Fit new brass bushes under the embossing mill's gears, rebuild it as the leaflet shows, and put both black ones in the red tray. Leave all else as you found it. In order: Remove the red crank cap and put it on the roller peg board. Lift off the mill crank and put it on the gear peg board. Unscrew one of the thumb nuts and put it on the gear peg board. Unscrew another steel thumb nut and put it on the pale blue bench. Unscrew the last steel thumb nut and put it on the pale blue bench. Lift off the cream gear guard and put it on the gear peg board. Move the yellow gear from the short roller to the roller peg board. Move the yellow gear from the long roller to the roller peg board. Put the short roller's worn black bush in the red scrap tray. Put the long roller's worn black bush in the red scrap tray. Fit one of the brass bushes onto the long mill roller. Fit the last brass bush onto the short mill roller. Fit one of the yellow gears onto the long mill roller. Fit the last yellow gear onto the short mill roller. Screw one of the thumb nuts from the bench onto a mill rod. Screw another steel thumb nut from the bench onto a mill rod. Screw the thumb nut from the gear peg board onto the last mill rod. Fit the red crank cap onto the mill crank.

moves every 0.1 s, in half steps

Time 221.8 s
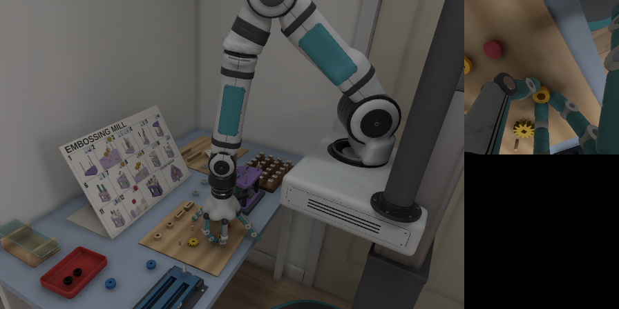C528 R497668438500600500461500408017t500483647i602467638m510513647r490513647l398467638e518506438

R503444503500504500500i498501501l502501501
R506422509500510500500i498500501l499500499
R509412520500512500500i498500501m498496498r502495497l501500500
R514414532500514500500t500506497i496501502m497496498l503501502
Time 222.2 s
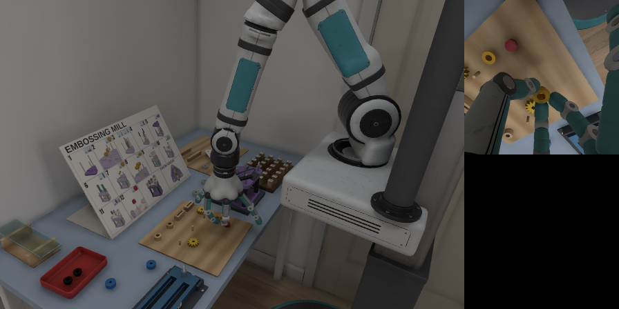C528 R498651441500600500455500411017t500483647i599468640m510513647r490513647l401468640e532494439

R515420544500514500500l504501503
R517426553500516500500i496501502l505502503
R525436568501518498500i497501502m498496498r503495498l503501501
R528444580501518498500
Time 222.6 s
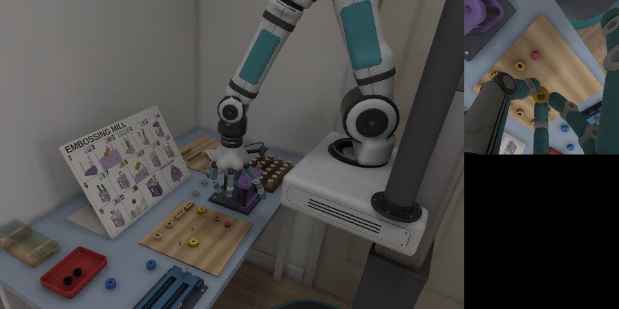C528 R503636454500600500444500417016t500483646i595469642m509513647r490513647l406469643e550485442

R531454593500520500500l501500500
R534462603500520500500
R535472609501520498500
R535480609501518498500
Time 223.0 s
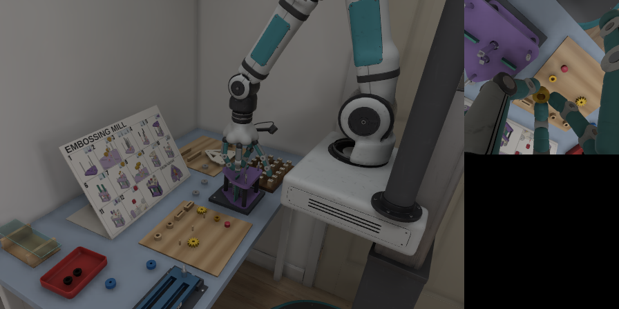C528 R510628476500600499432499427016t500483646i594469643m509513647r490513647l406469642e560483446

R533488601502516500500
R530494587502512500500
R520498563502508500500
R514500540
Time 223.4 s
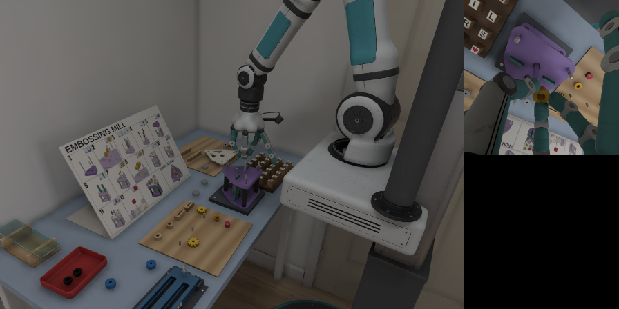C528 R515627493500600499426499432016t500483646i594469643m509513647r490513647l406469642e562483452

R507500519
hold
R502500500502500500500
hold
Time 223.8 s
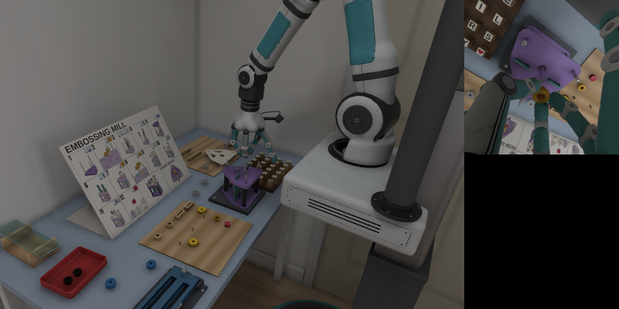C528 R516627494500600500426500432016t500483646i594469643m509513647r490513647l406469642e561484453

hold
hold
R502502500
R502508500500502500500
R502510500
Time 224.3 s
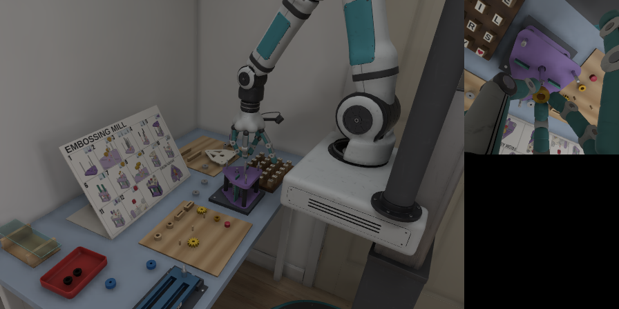C528 R516628494500600500426500433016t500483646i594469643m509513647r490513647l406469642e561484453

R502510500
R504510499
R504510499
R502508500
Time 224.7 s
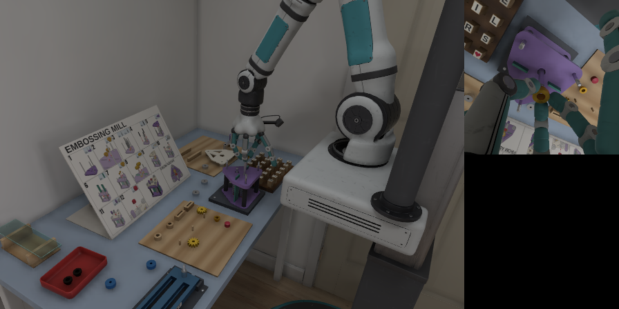C528 R516631494501600500426500433016t500483646i594469643m509513647r490513647l406469642e559485455

R502508501
R502508501
R502508500
R502508500
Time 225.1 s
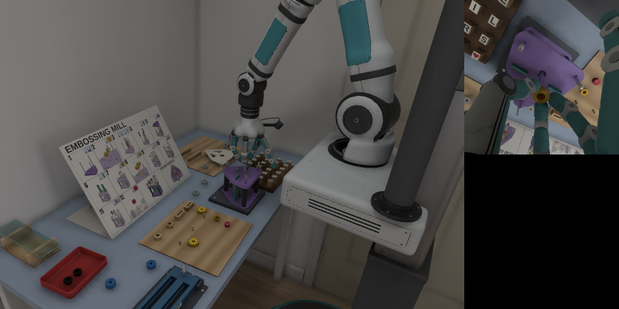C528 R516633494500600500426500433016t500483646i594469643m509513647r490513647l406469642e558485456

R502506500
R502504500
R502504500
R502506501
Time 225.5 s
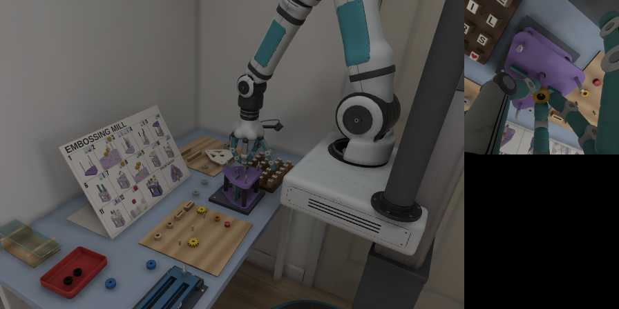C528 R516634494500600500426500433016t500483646i594469643m509513647r490513647l406469642e556486457

R502508501
R502508500
R502508500m499496499r503494497
R502508500
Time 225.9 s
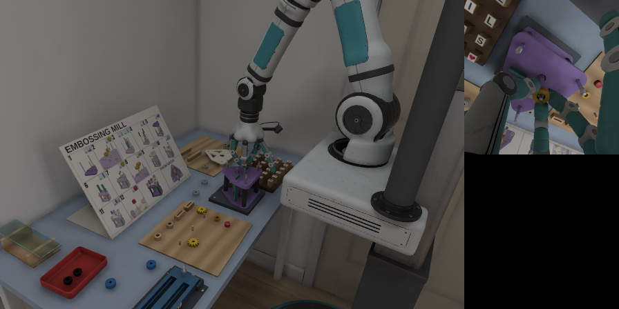C528 R516636494501600500426500433016t500483646i594469643m510513647r490513647l406469642e555487459

R502510500
R502510500
R502510500
R502508500
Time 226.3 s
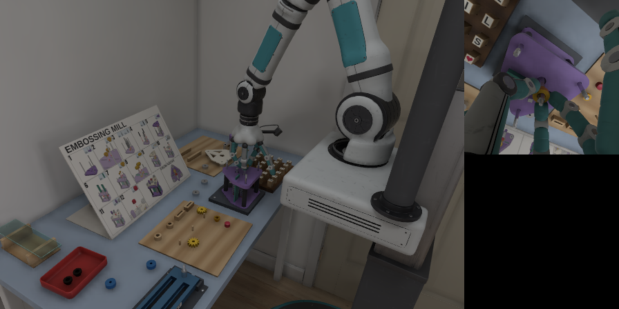C528 R516638494500600500426500433016t500483646i594469643m510513647r490513647l406469642e553488460

R502508501
R502510501
R502510500
R502508500
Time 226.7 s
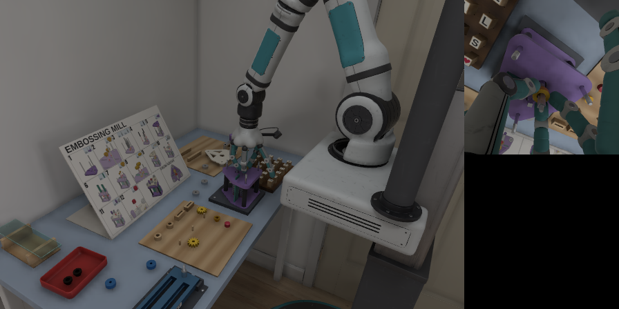C528 R516641494500600500426500433016t500483647i594469643m510513647r490513647l406469642e551489462

R504508499
R504510499
R502510500
R502508500
